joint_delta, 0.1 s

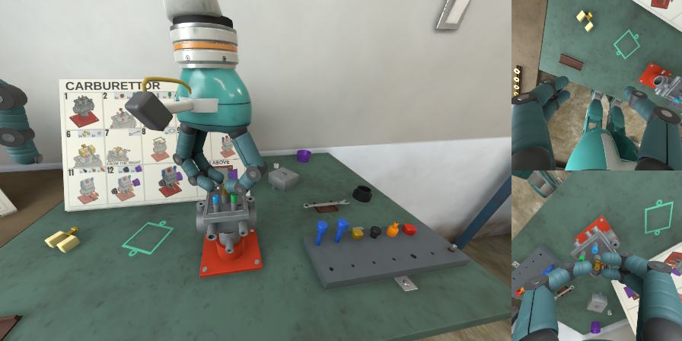R joints 93 34 -78 101 -92 85 -149, 402 3 142, 1 0 -100, 57 82 1, 11, tips 0 -15 129, 12 13 130, -12 14 131. L joints 89 79 -71 125 -81 85 -4, 369 235 219, 1 0 -100, 34 -94 0, 80, tips 0 49 146, 12 -48 146, -12 -48 146. Torso joints 480. Base. Head -9 29. Camera 198 -14 281, 87 -13 -48, -15 -99 0

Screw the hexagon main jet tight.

R500500500500500500501492t500504500i500496500m500496500 L500500500500500500500501t500500500i500500500m500500500 B500500500 E501500
